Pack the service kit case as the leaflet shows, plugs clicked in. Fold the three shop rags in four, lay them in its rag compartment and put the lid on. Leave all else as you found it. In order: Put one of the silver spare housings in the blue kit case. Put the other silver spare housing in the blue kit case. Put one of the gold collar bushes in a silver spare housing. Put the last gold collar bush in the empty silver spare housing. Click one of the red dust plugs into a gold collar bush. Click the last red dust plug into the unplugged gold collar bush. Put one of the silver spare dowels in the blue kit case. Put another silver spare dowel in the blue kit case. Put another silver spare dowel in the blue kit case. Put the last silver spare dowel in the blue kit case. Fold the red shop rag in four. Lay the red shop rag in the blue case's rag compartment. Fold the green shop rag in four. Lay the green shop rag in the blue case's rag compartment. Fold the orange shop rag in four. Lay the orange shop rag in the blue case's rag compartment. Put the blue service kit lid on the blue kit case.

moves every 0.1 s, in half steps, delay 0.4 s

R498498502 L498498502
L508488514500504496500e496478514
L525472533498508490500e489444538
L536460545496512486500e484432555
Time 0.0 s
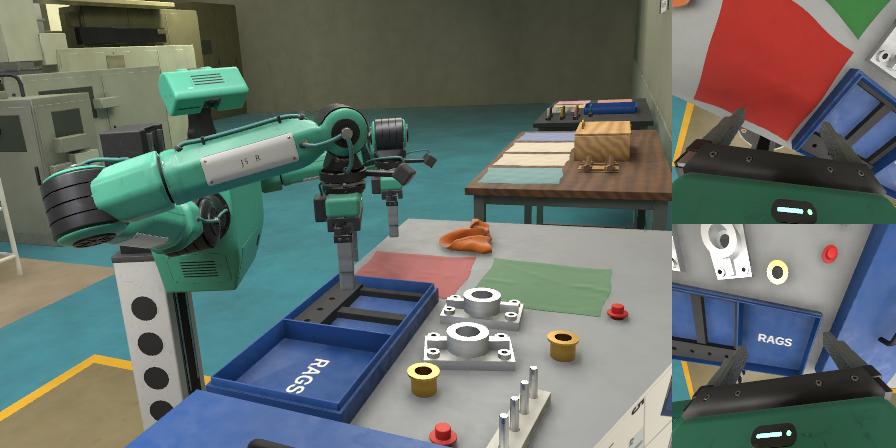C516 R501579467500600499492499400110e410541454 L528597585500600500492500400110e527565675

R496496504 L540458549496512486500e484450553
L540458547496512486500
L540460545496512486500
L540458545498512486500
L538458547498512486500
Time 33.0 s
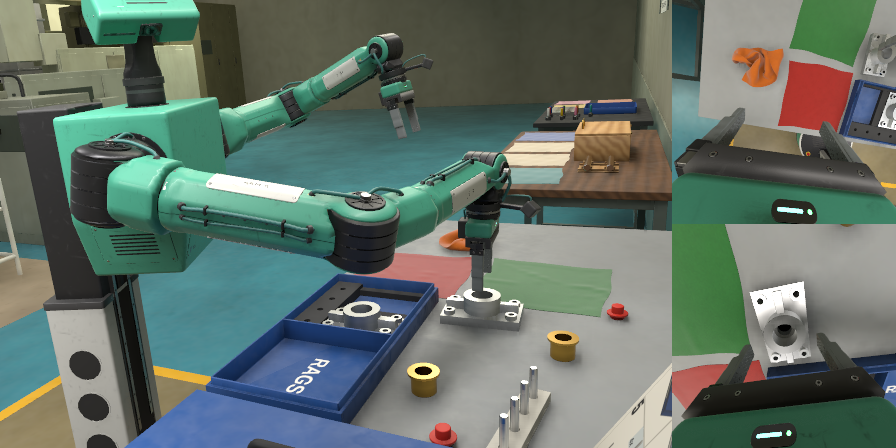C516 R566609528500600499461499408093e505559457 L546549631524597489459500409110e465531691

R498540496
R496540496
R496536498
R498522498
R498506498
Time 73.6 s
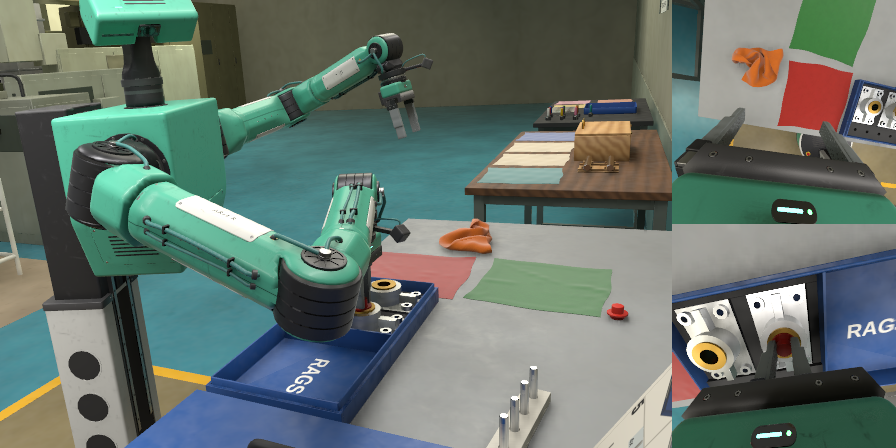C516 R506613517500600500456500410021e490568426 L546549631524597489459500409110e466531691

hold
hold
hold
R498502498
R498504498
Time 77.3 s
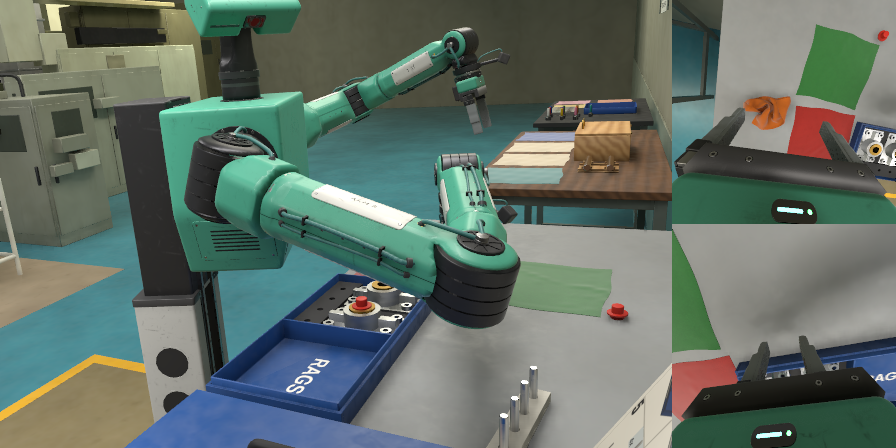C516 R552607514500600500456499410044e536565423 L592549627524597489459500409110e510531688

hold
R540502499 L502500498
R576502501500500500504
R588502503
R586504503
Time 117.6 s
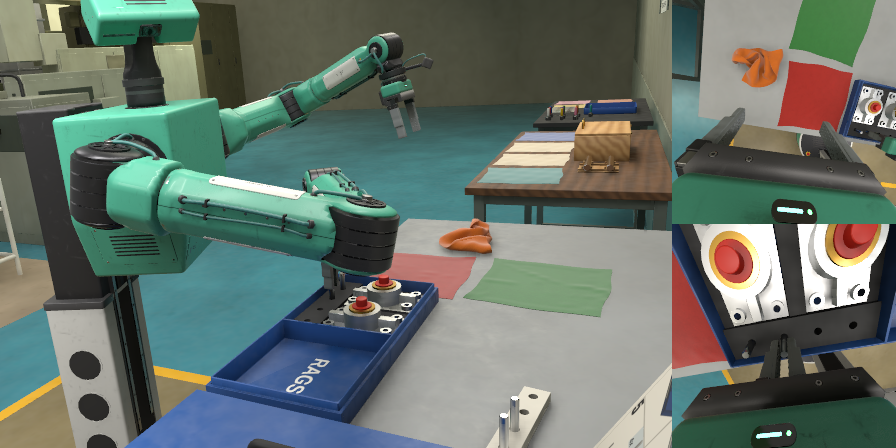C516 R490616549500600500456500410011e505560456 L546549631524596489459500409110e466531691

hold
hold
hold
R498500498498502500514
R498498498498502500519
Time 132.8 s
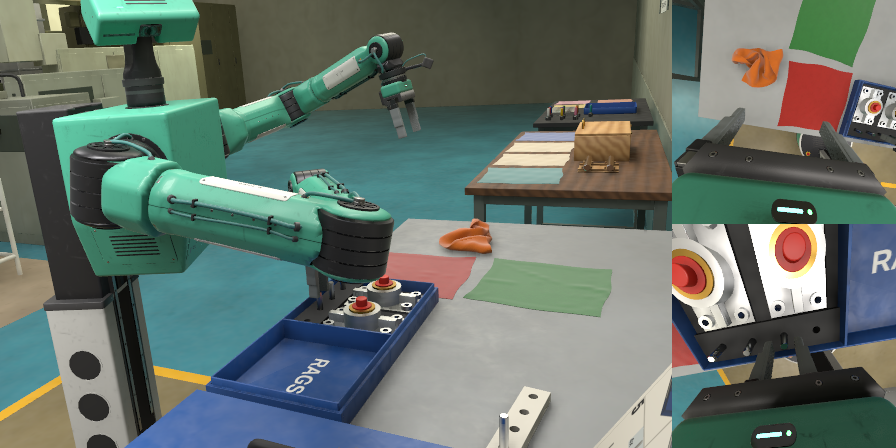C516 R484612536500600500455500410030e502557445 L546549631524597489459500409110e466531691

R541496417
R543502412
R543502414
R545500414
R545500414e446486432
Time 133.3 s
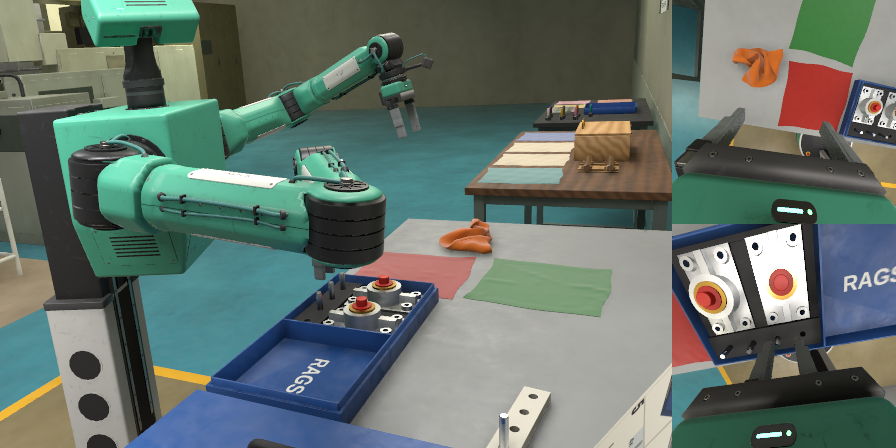C516 R489601526500600500455500411030e498549434 L546549631524596489459500409110e466532691

R543502414500500500500
R543500412
R543500412
R545500414
R545502416
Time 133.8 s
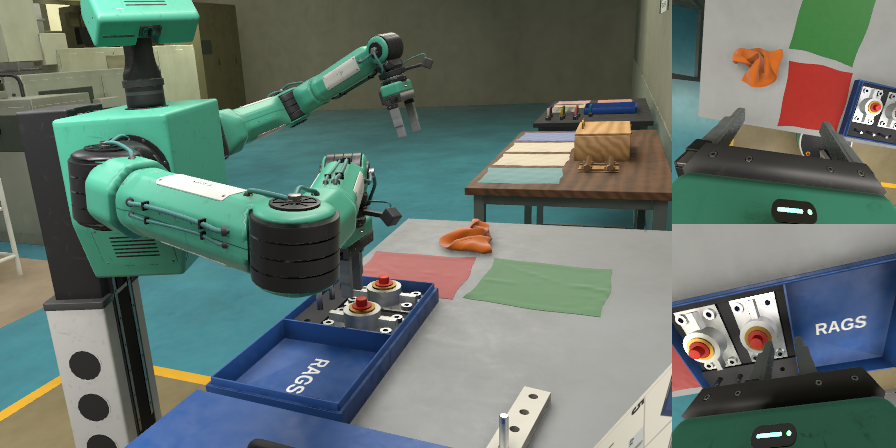C516 R502602503500600500455500410030e484547412 L546549631524596489459500409110e466532691

R545500414
R543500414e463494473
R543500414e467492477
R543500416e473496483
R543500414e480494487
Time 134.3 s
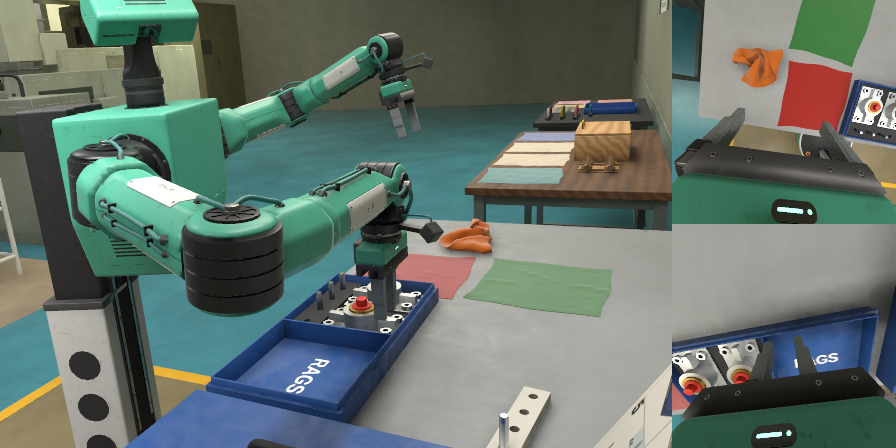C516 R516602479500600500456500410030e469546398 L546549630524596489459500409110e466531691

R543500414500500500500
R543500416
R545500414
R543502414500500498500
R543500416
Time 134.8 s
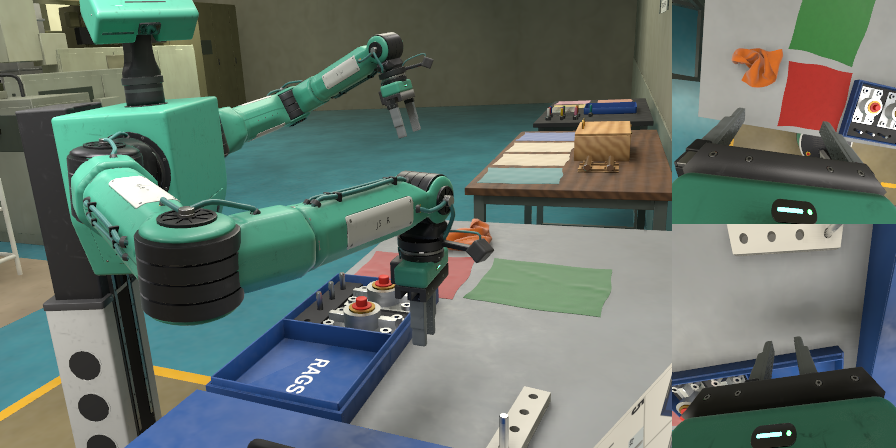C516 R528603456500600500456500410030e460544392 L546549630524596489459500409110e466531691

R543500418
R534508435e514496508
R524520453
R511528476
R502534492
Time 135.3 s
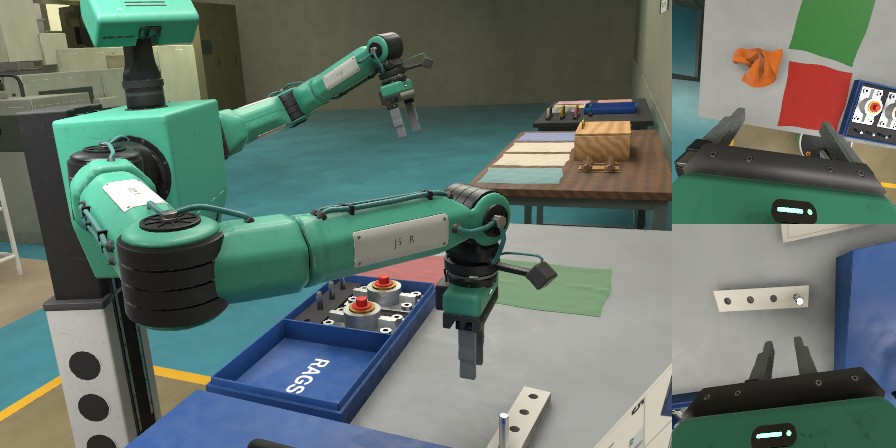C516 R541603432500600500456500410030e457545391 L546548630524596489459500409110e466532691

R500522498
hold
hold
hold
hold
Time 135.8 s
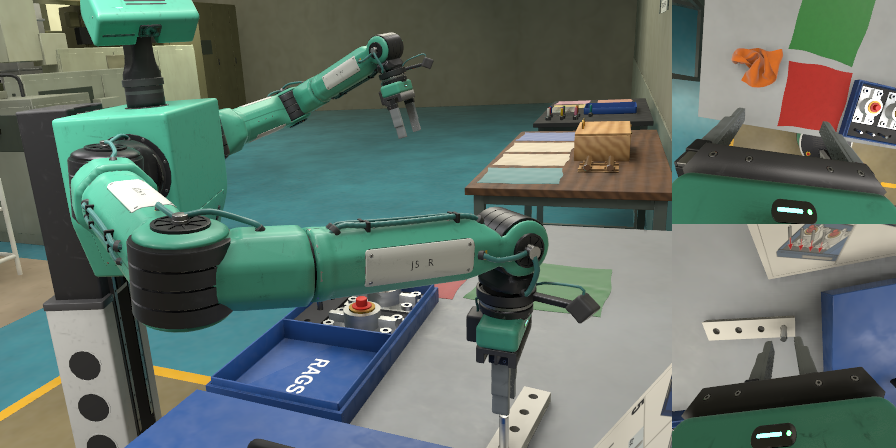C516 R548610421500600500456500410030e459546392 L546549630524597489459500409110e466531691

hold
R498498502
hold
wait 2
R496508502
R496518502
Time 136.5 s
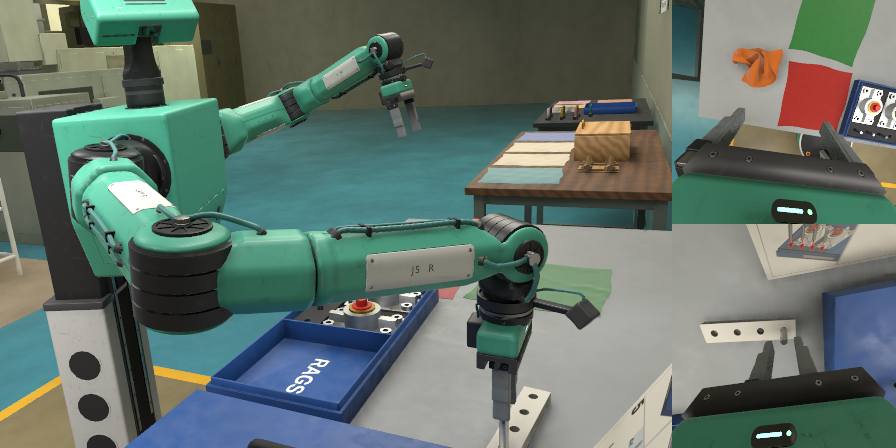C516 R548611421500600500456500410030e459547392 L546549630524597489459500409110e466531691

R498524500
R498522500
R498522500
R498520500
R498512502
hold
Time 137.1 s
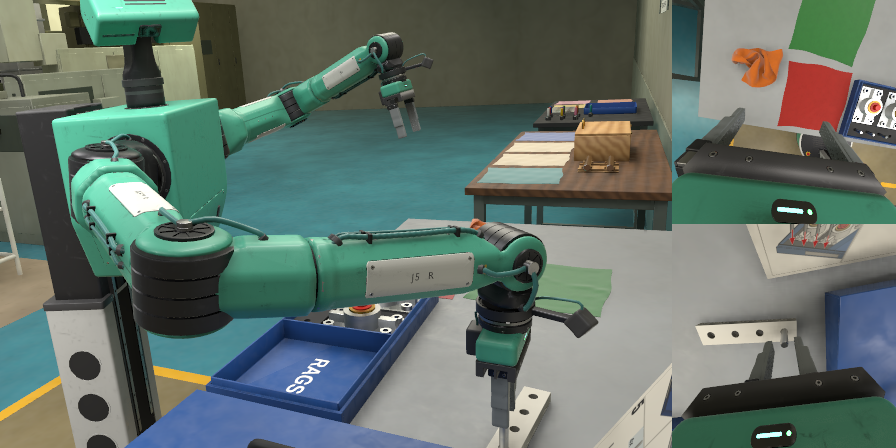C516 R548614422500600500456500410030e459548392 L546549630524597489459500409110e466531691

hold
R496496500500500500470
hold
R498498500
hold
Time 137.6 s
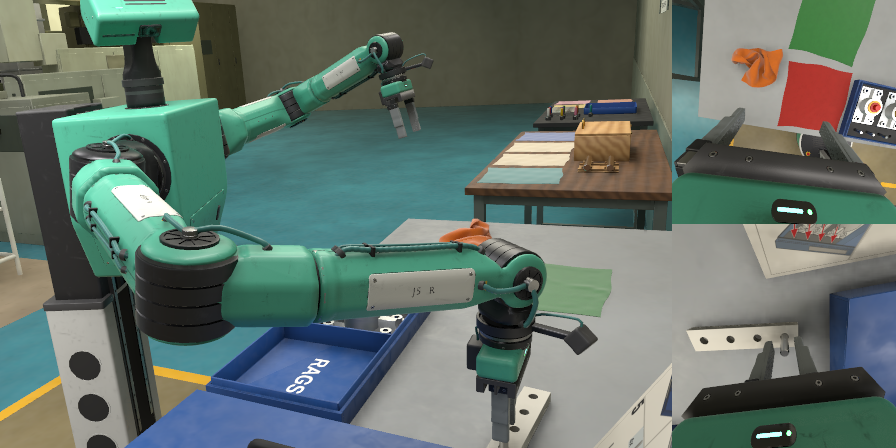C516 R548619422500600500456500410030e460550392 L546549630524597489459500409110e466531691

hold
hold
R498490500
R498482500
R498478500
R498478500
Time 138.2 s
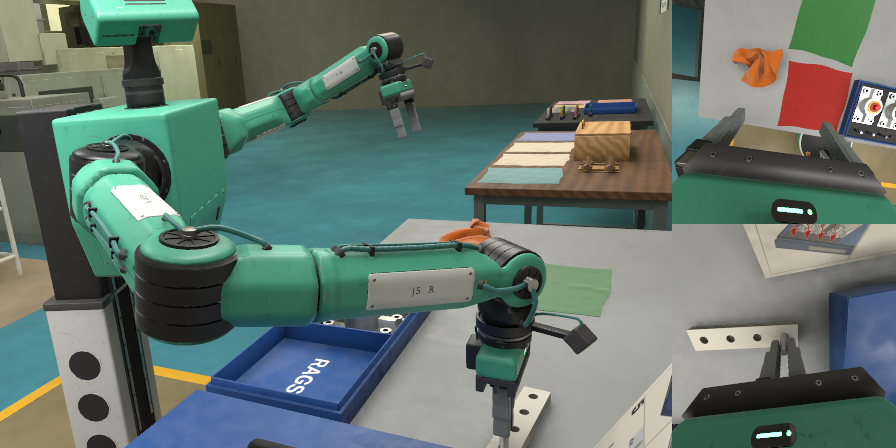C516 R548618422500600500456500410011e459550392 L546549630524597489459500409110e466531691

R498478500
R498476500
R498456500
R498434500e504472500
R494428504
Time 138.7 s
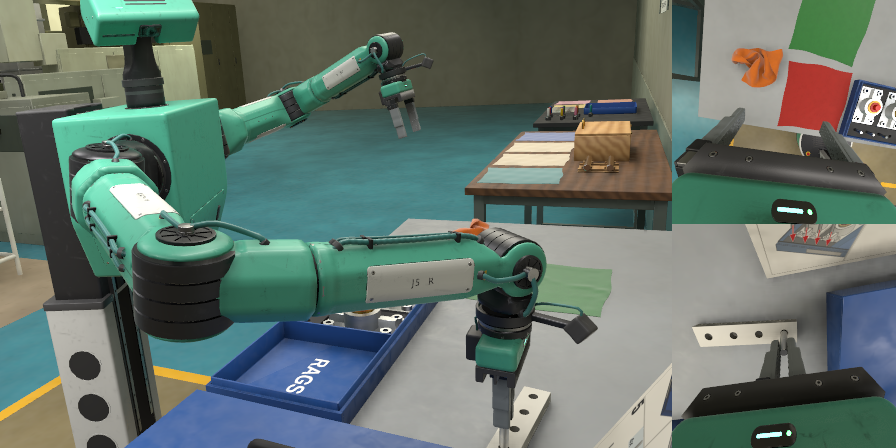C516 R548615422500600500456500410011e459549392 L546549630524597489459500409110e466531691

R488434514
R475454535
R462472553
R452486568
R447494576
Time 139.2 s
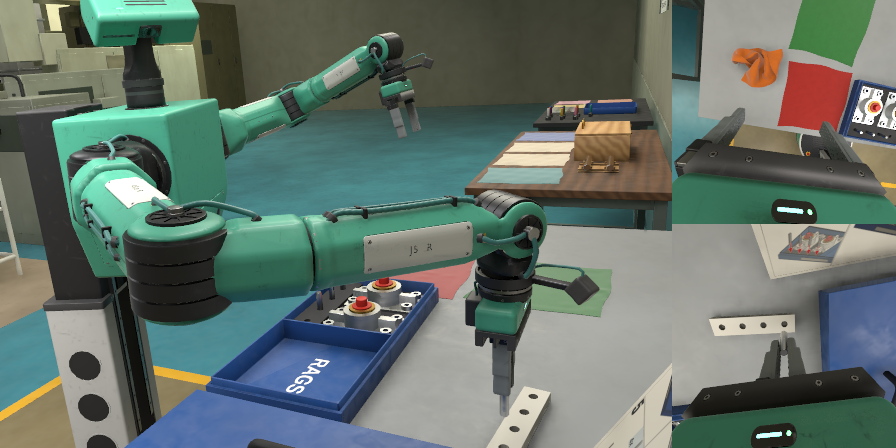C516 R547602422500600500456500410011e458543391 L546549630524597489459500409110e466532691

R445498580
R445498580
R445498582e508496504
R445498582
R443498582
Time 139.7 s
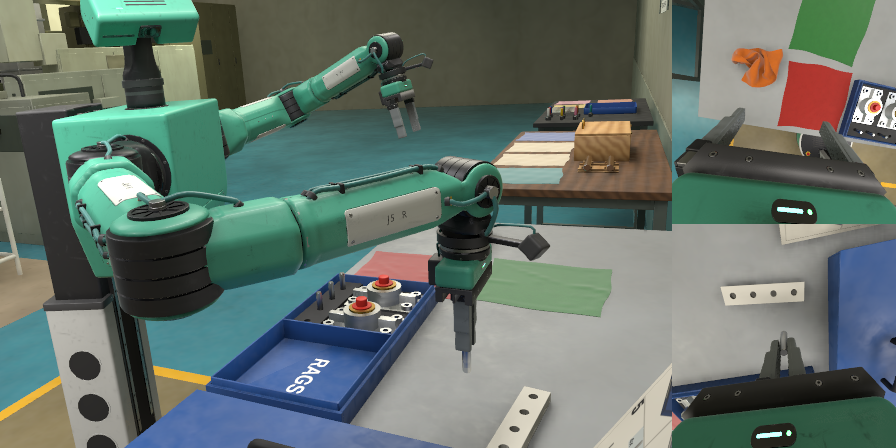C516 R537595437501600500456500410011e456542390 L546548630524597489459500409110e466532691

R443500580
R445498580
R445498580
R443498582e541496527
R445498580500500500500
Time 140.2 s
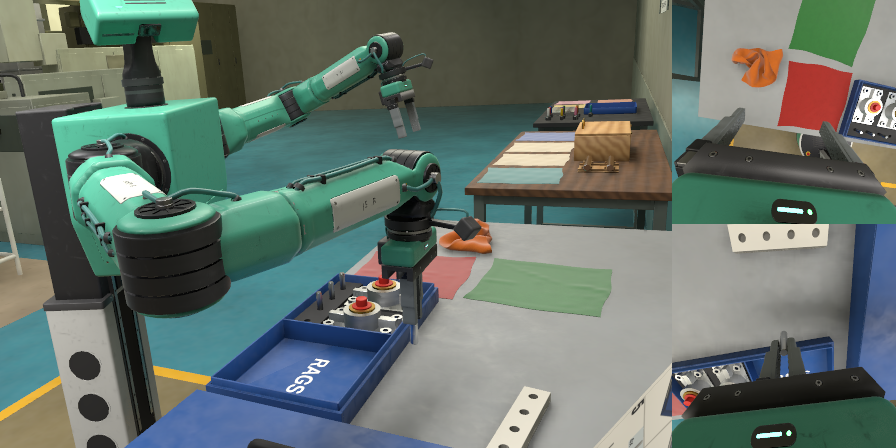C516 R521595460501600500456500410011e458542391 L546549630524597489459500409110e466531691

R445498580
R445498580
R443498582
R443498582
R445498580
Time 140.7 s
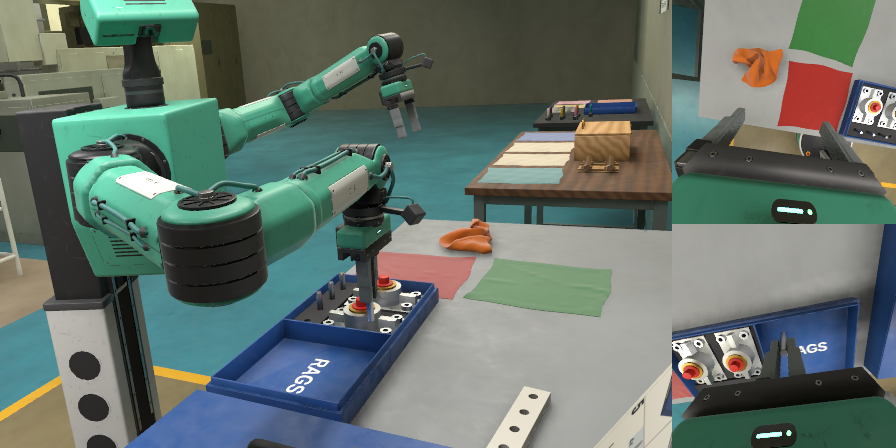C516 R506595482501600500456500410011e468542397 L546549630524597489459500409110e466531691

R445498580
R443498580
R445500576500500500500
R456510560
R469522541e528508549
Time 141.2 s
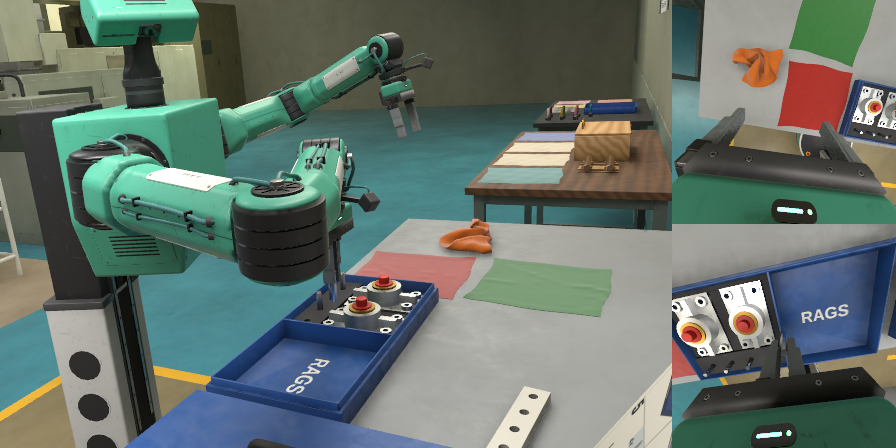C516 R491594504501600500455500410011e484543412 L546549631524597489459500409110e466531691

R483532519e511518524
R492540504e500530508
R498546500500500500500e498532500
R498544498e496530502
R498534498e496522498
